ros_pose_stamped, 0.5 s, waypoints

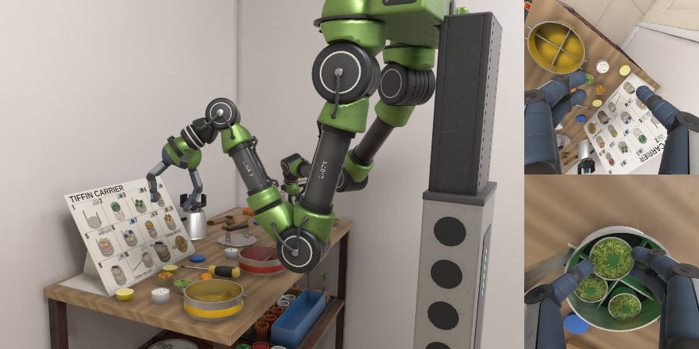R 607 -577 884, -14 -14 -98, -72 70 0, 42, tips 0 -30 145, 12 31 147, -12 26 146. L 469 323 1113, 25 7 -97, 73 64 23, 59, tips 0 39 145, 12 -37 147, -12 -38 146. Base. Camera -274 1107 1342, 52 -84 -15, -85 -53 2
right_pose: {position: {x: 0.6067, y: -0.5767, z: 0.8835}, orientation: {x: 0.387, y: -0.916, z: 0.037, w: 0.093}}
right_gripper: {position: 0.0416}
right_thumb: {thumb_x: 0.0000, thumb_y: -0.0298, thumb_z: 0.1450}
right_index: {index_x: 0.0115, index_y: 0.0313, index_z: 0.1470}
right_middle: {middle_x: -0.0115, middle_y: 0.0265, middle_z: 0.1458}
left_pose: {position: {x: 0.4690, y: 0.3229, z: 1.1130}, orientation: {x: 0.416, y: 0.900, z: 0.085, w: 0.098}}
left_gripper: {position: 0.0592}
left_thumb: {thumb_x: 0.0000, thumb_y: 0.0386, thumb_z: 0.1451}
left_index: {index_x: 0.0115, index_y: -0.0375, index_z: 0.1467}
left_middle: {middle_x: -0.0115, middle_y: -0.0379, middle_z: 0.1462}
base: {forward: 0.0000, left: 0.0000, turn_left: 0.000}

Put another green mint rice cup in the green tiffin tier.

right_pose: {position: {x: 0.6065, y: -0.5766, z: 0.8660}, orientation: {x: 0.386, y: -0.917, z: 0.036, w: 0.092}}
right_gripper: {position: 0.0467}
right_thumb: {thumb_x: 0.0000, thumb_y: -0.0331, thumb_z: 0.1452}
right_index: {index_x: 0.0115, index_y: 0.0342, index_z: 0.1471}
right_middle: {middle_x: -0.0115, middle_y: 0.0297, middle_z: 0.1459}
left_pose: {position: {x: 0.4690, y: 0.3230, z: 1.1129}, orientation: {x: 0.415, y: 0.901, z: 0.080, w: 0.095}}
left_gripper: {position: 0.0594}
left_thumb: {thumb_x: 0.0000, thumb_y: 0.0388, thumb_z: 0.1451}
left_middle: {middle_x: -0.0115, middle_y: -0.0380, middle_z: 0.1462}
base: {forward: 0.0000, left: -0.0002, turn_left: 0.000}
